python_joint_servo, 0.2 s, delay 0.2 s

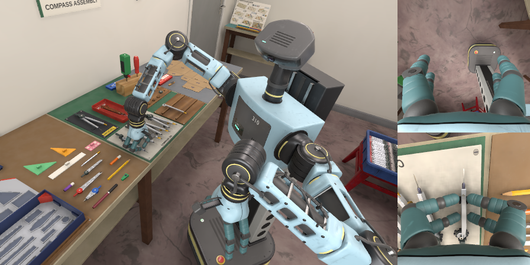R joints -53 139 31 106 113 -54 8, 463 -252 1, 0 0 -100, 83 56 0, 10, tips 19 -14 108, 19 12 108, -19 13 108, -19 -13 109. L joints 91 72 -62 121 106 -114 142, 369 290 208, 0 0 -100, 0 -100 0, 112, tips 19 66 131, 19 -66 131, -19 -66 131, -19 66 131. Torso joints 599. Base. Camera 597 520 731, -37 -69 -62, -91 39 11
right.servo_j([-0.917, 2.430, 0.534, 1.844, 1.970, -0.942, 0.144])
right.gripper.move(0.010)
right.move_thumb(0.019, -0.014, 0.108)
right.move_index(0.019, 0.012, 0.108)
right.move_middle(-0.019, 0.013, 0.108)
right.move_ring(-0.019, -0.013, 0.109)
left.servo_j([1.590, 1.261, -1.076, 2.110, 1.852, -1.997, 2.480])
left.gripper.move(0.112)
left.move_thumb(0.019, 0.066, 0.131)
left.move_index(0.019, -0.066, 0.131)
left.move_middle(-0.019, -0.066, 0.131)
left.move_ring(-0.019, 0.066, 0.131)
torso.move(0.599)
base.move(0.000, 0.000, 0.000)

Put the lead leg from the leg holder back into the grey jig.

right.servo_j([-0.899, 2.422, 0.535, 1.851, 1.975, -0.956, 0.141])
right.gripper.move(0.012)
right.move_thumb(0.019, -0.015, 0.109)
right.move_index(0.019, 0.014, 0.109)
right.move_middle(-0.019, 0.014, 0.109)
right.move_ring(-0.019, -0.015, 0.110)
